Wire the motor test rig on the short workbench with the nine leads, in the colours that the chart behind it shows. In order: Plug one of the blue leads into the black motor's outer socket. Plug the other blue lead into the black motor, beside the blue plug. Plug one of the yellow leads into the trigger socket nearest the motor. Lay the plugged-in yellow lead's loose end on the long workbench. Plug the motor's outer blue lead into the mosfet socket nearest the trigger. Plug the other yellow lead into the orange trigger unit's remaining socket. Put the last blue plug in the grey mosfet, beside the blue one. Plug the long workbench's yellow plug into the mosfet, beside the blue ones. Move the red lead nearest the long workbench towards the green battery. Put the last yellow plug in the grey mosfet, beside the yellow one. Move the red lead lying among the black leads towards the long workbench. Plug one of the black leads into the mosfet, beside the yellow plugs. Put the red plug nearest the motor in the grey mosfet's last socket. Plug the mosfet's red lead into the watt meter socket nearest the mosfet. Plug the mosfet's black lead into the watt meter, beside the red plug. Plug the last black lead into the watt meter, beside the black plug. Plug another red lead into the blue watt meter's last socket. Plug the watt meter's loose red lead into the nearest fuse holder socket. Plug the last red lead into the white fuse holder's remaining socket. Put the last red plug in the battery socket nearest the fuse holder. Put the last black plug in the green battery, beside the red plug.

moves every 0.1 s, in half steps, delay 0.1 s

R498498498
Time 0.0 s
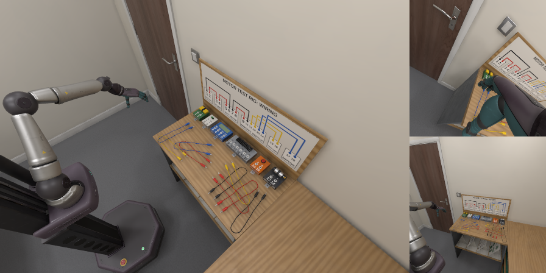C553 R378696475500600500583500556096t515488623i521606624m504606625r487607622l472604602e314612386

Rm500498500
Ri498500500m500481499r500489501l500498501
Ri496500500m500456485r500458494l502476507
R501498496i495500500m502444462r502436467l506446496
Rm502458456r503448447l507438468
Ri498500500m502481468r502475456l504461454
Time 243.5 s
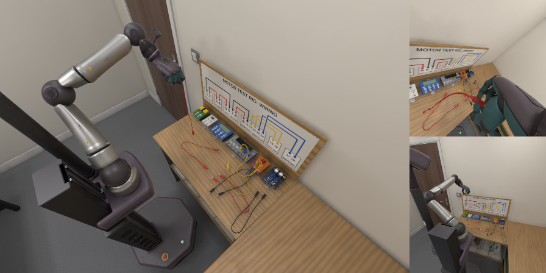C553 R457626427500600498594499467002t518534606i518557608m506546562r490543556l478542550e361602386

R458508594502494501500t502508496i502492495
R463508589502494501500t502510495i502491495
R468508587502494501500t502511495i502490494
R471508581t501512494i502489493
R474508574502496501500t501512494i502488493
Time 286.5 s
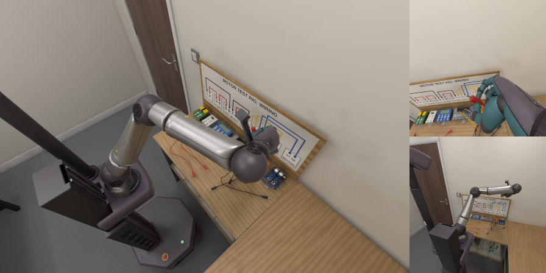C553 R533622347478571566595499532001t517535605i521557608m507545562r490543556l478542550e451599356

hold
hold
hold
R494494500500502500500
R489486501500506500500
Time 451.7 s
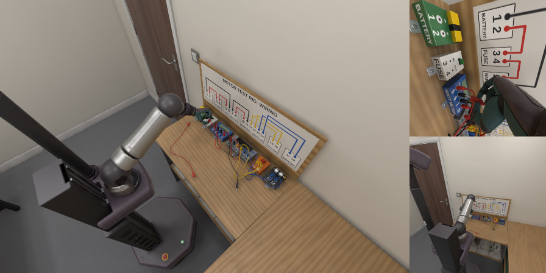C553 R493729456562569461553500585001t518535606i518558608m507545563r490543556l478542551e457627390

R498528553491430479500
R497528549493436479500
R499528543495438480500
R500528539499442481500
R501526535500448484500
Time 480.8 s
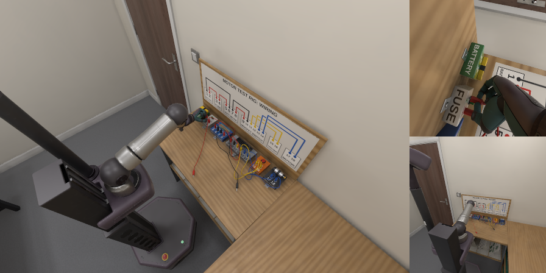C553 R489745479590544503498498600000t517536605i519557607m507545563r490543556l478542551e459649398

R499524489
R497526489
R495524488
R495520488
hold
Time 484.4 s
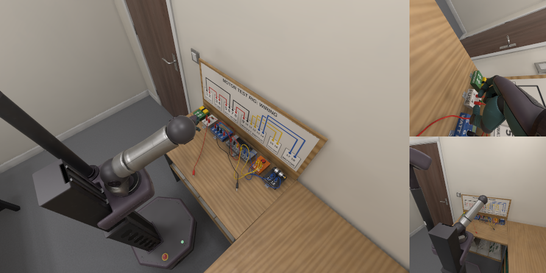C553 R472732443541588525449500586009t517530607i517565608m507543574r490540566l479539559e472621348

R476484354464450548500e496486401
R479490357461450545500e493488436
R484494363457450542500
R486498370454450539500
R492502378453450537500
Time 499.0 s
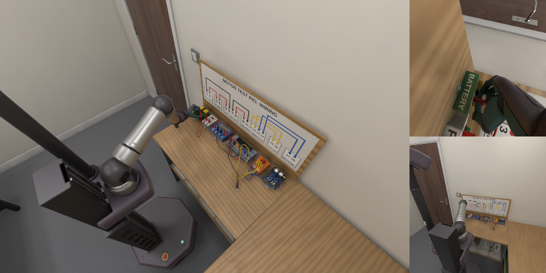C553 R478747493589545510490497599000t516536605i518558608m507545563r490543556l478541551e441647412

R501488496
hold
hold
Rt502516491i504483489
Rt500506497i501493497
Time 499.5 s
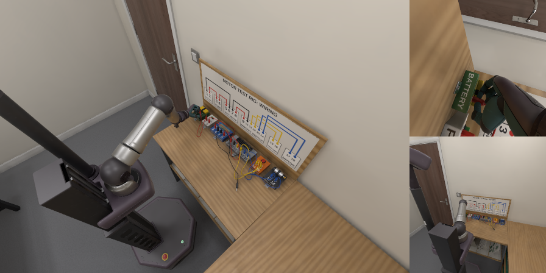C553 R478747493589545510490497599000t517536605i518558609m507545563r490543556l478541551e441647412

Rt500499500i500501500
Rt500497500i500503499
Rt500494500i500504499
Rt499487500i499512498m500499505r500498503l500500501
Rt499490501i498512498m500499506r500499503l501498505
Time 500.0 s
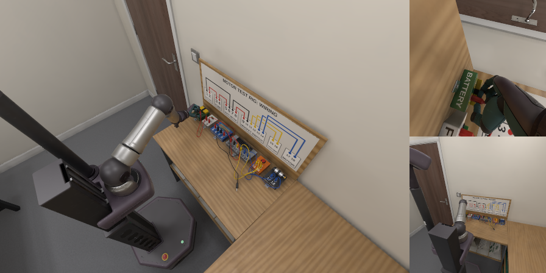C553 R478746492589544510490497599010t517530605i518564608m507545564r490543557l478541551e441646412

Ri499508499m500500506r500498507l501499504
Ri500501500m499500506r500500504l501498504
Rm499499505r500500504l501498503
Ri500498500r500500502l501499503
R492496498i500499500m500500502r500500502
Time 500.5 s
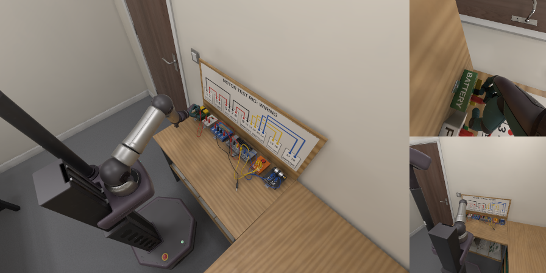C553 R478746492589544511490497599019t516523606i517571607m506543573r490541563l479538558e441646412

R485492494499500502500r500500502
R472484480500500508500l500500501
R464478459499500518500r500499501
R465474424496500536500r500499501
R473474393494500552500e557404420
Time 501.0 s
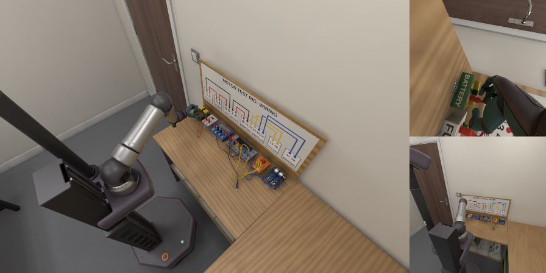C553 R473744488585552511490497599018t516524606i517571607m506544574r490541566l479538559e442639409

R488476368492500560500e578400391
R500480355491498564500e587410370
R510484349491492562500e593426349
R518486350489482561500e602446325
R527490350486466558500e607474299
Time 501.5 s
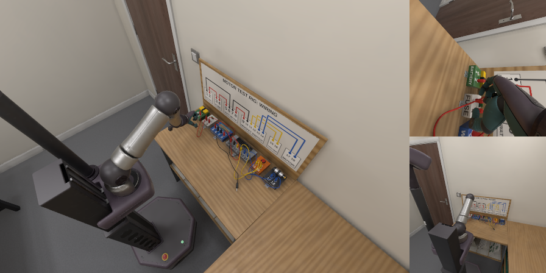C553 R471741461557582509487498599018t516524606i517571607m506544574r490540566l479538559e459622384

R532490351485452556500
R541492350481442553500
R548494347478438550500
R554496349475438547500
R557496354473438545500
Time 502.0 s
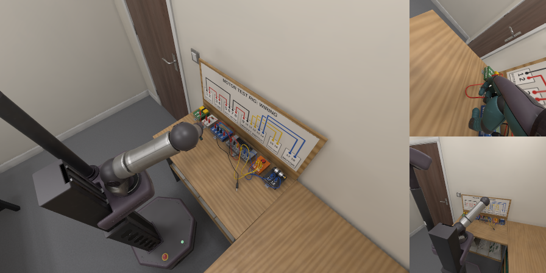C553 R477741432520597511452500588018t516524606i517571607m506544574r490540566l479538559e476627342

R560498359470440542500
R560500363467440539500e518546478
R564504364461438537500
R568504365458436534500
R572508366452434530500
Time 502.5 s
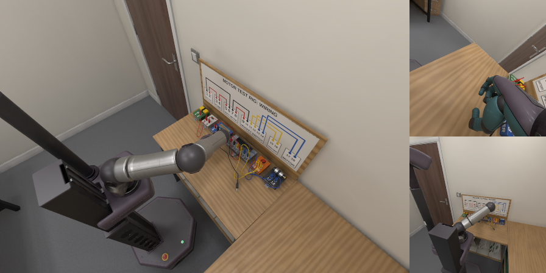C553 R488741404494599491420501560018t516524606i517571607m506544574r490540566l479538559e480637335

R575508369449434527500
R578510376449432521500
R580510383452430516500
R584512390462428508500
R588514398474424505500
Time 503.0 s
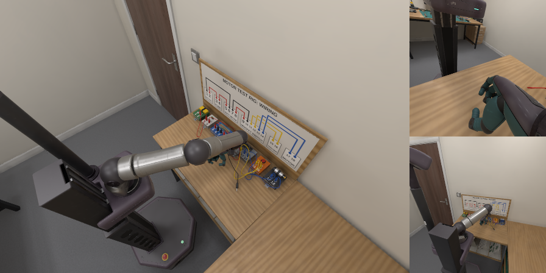C553 R504743379493590457402501518018t516524606i517570607m506544574r490540566l479538559e483648349

R589516410485424502500
R589518425492424500500
R581520446496428499500
R573520462498434499500
R556516478498448499500
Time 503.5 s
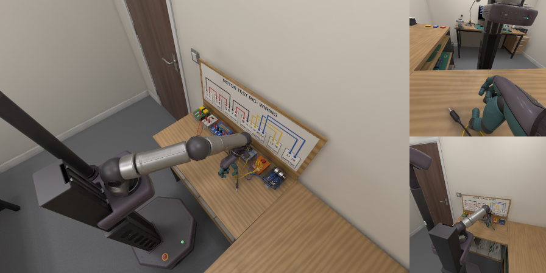C553 R522747364515587454405500469018t516524606i517570607m506544574r490540566l479538559e483653356

R539512488498464499500
R522506494499478498500
hold
hold
hold
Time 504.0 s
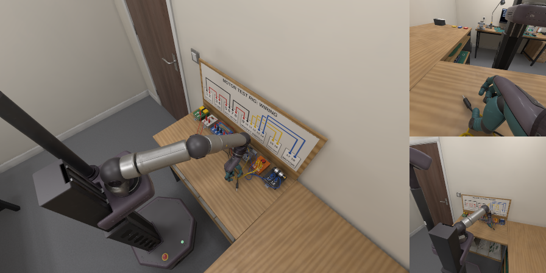C553 R527748363523587456412500453018t516524606i517570607m506544574r490540566l479538559e482654358

hold
hold
R498500499
R498500501
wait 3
R503506488500506500500t501503500i500497500
R509516475500512500500t501504499i501496499m500500499r500500499l500501500
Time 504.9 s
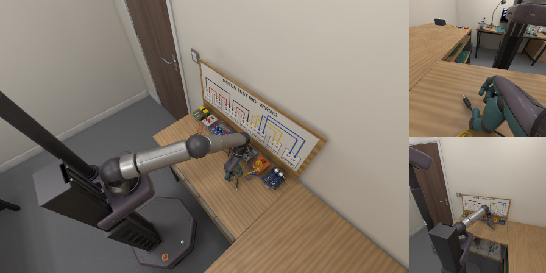C553 R527749363523587456412500453018t517524606i517570607m506544574r490540566l479538559e482654358

R514530462500520500500t500503500i500497500m500499500r500500501
R518542457500522500500t501505498i501495498m500500499r500500499l500501499
R514546464500518500500t500500501i500500501m500500501r500500501l500500501
R508544477500512500500t500502499i500496499m500500499r500500499l501500500
R503534490t500498501i500502501m500500501r500500501
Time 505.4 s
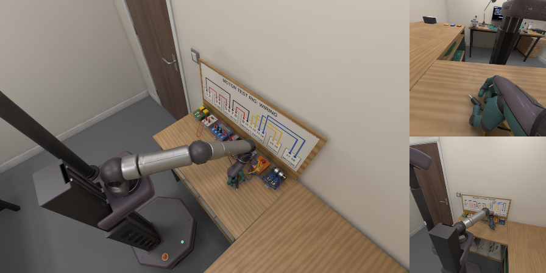C553 R530756356517587453406500465011t517528606i518566607m506544574r490540566l478539559e483665356

R499522498
R498512499i500502501
hold
hold
hold
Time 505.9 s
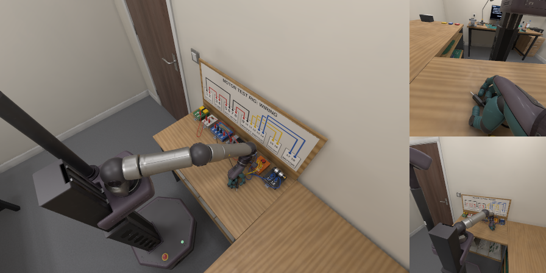C553 R530759356517587453406500466013t518527606i518567608m506543574r490540566l479539559e483668357

Rt500501500i500499500
Rt500504500i500495500
hold
Rt500504500i500495500
Ri501495500
Ri501495500
Rt500497500i501495500
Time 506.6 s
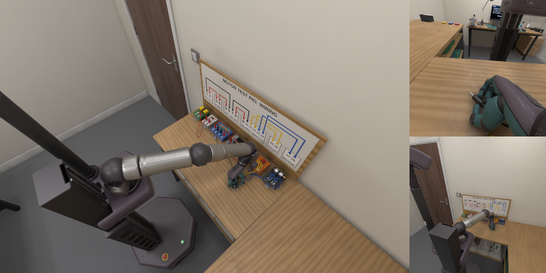C553 R530759356517587453406500466005t518532606i518561608m506543574r490540566l479539559e483668357

Rt500499500i500499500r500500499
Rt500504499i500496498m500500498r500500498l500500499
Rt500508497i501494496m500500497r500500497l500500497
Rt500508497i501493496m500500497r500500497
R498492499i501494498m500500497r500500497
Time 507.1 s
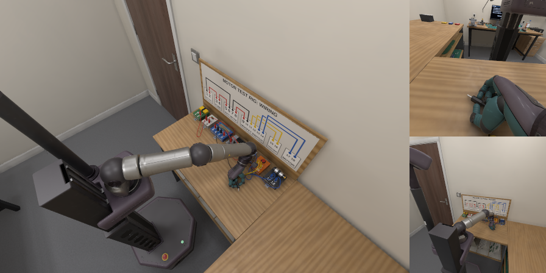C553 R530760356517587453406500466003t518533606i519558607m506544572r490540564l479539557e483668357

R498484499t500505498i501495498m500500497r500500497l501500498
R499472498m500500497r500500497l501501498
R499462498t500505498m500500497r500500497l501501498
R496462499m500500497r500500497l500500498e503474488
R498470499t500503499i500496498m500500497l500500498
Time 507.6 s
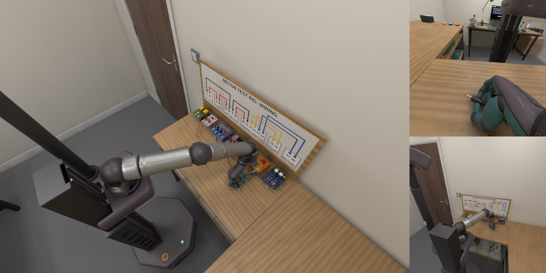C553 R530755356517587453406500466002t518534606i519558608m506544568r490540560l479540554e483664356

Rm500500497r500501498
Rm500501498l500501499
Rm500501500
hold
hold
R484490504506506502500t500504498i501495498r499501500
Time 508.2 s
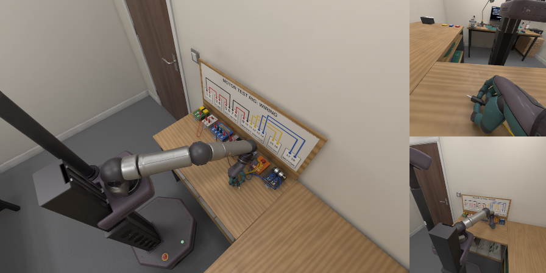C553 R530753356517587453406500466002t518534606i518558608m506545565r490541558l479541552e484662355

R470480512512516503500t500505498i501494498m500500499r499501499
R443464526524530504500i501494497l500501499
R422452541531542507500t501506497i501493496m500500498r500501498
R407444558538550506500t501508497i501492496
R402442571540552505500t502509496i502491495r500501499
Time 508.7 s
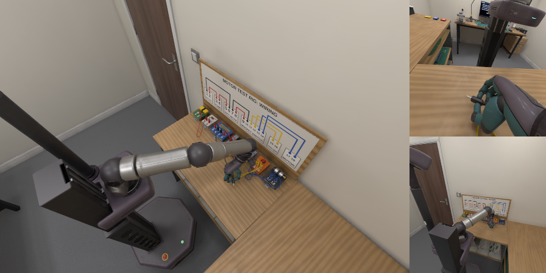C553 R520747362507593464401501485002t517534606i518558608m506545563r490542556l478542551e484651345

R403446583541552503500t501510495i502489494
R404448592541550501500t502511495
R407452603540550498500t502512494i503487493
R410456610538548496500e479448440
R412460617537548494500e479456447
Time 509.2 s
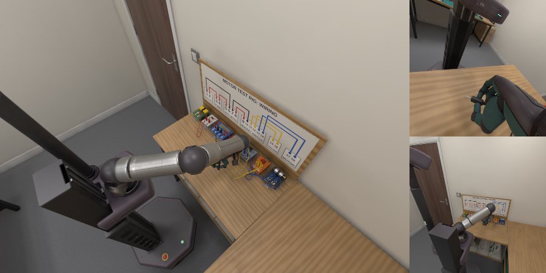C553 R501737382499599490402501519001t517535605i518557608m506545563r490543556l478542551e480637332

R415464620536546491500
R421466623534546489500
R426470625532544488500
R430474626531544486500
R434478629531544484500
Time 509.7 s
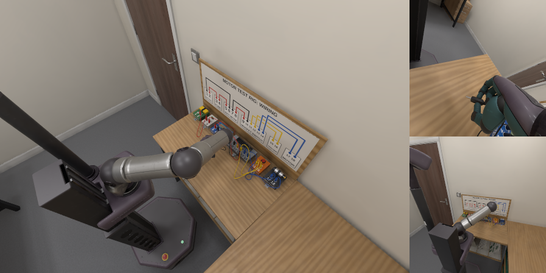C553 R486731407507599511412501548001t517535605i518557608m506545563r490543556l478542551e476629326

R436482634530544481500
R440484635528542481500
R444486638527542478500
R448490637525542476500
R453494641526544474500
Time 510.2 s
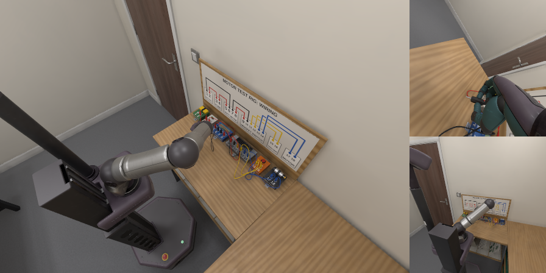C553 R475728434526594523430501572001t517535605i518557608m506545563r490543556l478542551e474623336

R457498642524544473500
R464504646522544471500
R468508647521546468500e411464702
R476510647520546466500e391478709
R484512641516546465500e377496701
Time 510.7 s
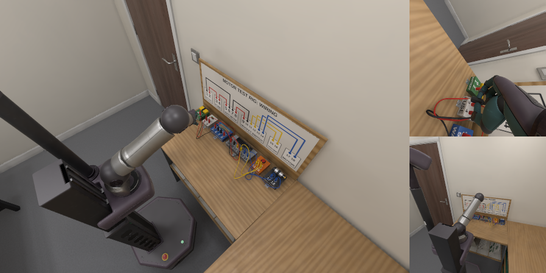C553 R469730463550583524456501590001t517535605i518557608m506545563r490543556l478542551e462616371

R493514631513542466500e371516684
R500518622511540466500e375536663
R505522609509538467500
R510524600507536469500
R515526589505534472500
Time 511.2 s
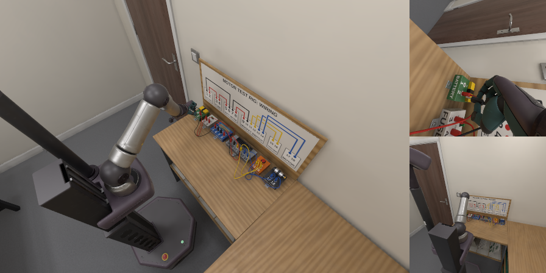C553 R471733487571569512482501598001t517535605i519557608m506545563r490543556l478542551e439623402

R516524577505530474500
R513520558503522480500
R510514540502516486500
R504508522
R503504511500504494500t501509497i502491495
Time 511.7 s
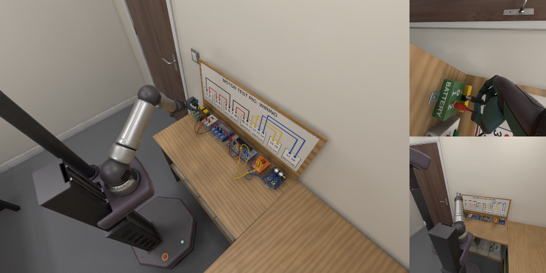C553 R474737498580560502498500600001t517535605i518557608m506545563r490543556l478542551e429634414

Rt501505499i501494497l500500499
Rt501505498
Ri501493496
hold
hold
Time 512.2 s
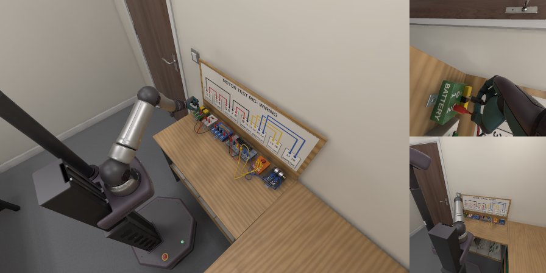C553 R474738499581559501498501600002t517534606i519557609m506545563r490543556l478542550e428636415

hold
hold
R501496496
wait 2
R499504496498500501500
R497510495495500503500
R495518496493500502500
R495522496493500502500
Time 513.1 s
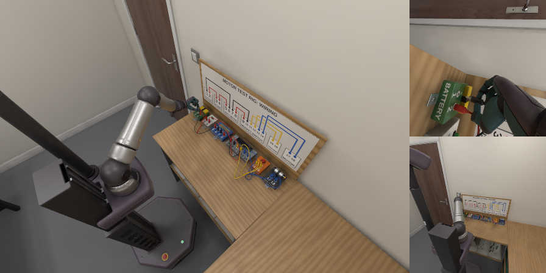C553 R474738499581559500498502600002t517534606i519557609m506545563r490543556l478542550e428636415

R497522497
R499522498
R499520496
R499516498
R499512498
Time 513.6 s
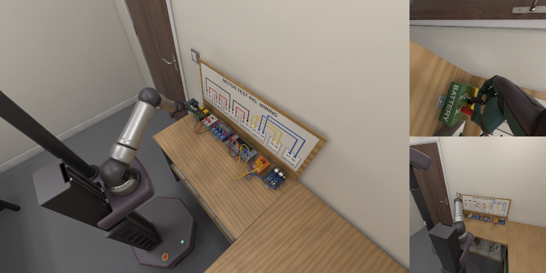C553 R473743498580560499498505600002t517534606i519557609m506545563r490543556l478542550e427639416

R499510498
R501508498t501507497
Rt501508497i501491495
Rt502509496
R499504496t502510496i502489494
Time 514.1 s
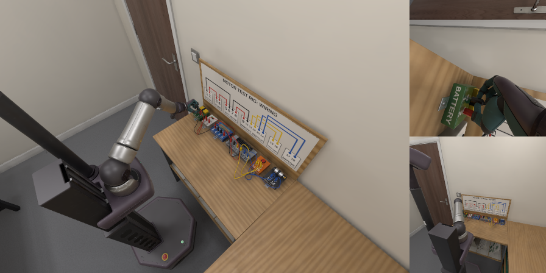C553 R473744499580560499498505600001t516535606i518557608m506545563r490543556l478542550e427641417

Rt502511495i502488493
Rt503512494i503487492
hold
hold
R500504494t503518491i504482488l500500501
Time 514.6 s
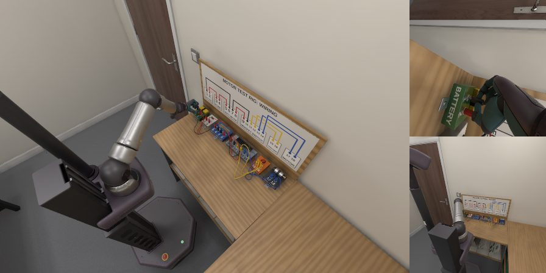C553 R473745499580560499498505600001t516535605i518557608m506545563r490543556l478542550e427641417

R498506493t504521488i505479485
R498512491
R498516491
R496520491
R497522489
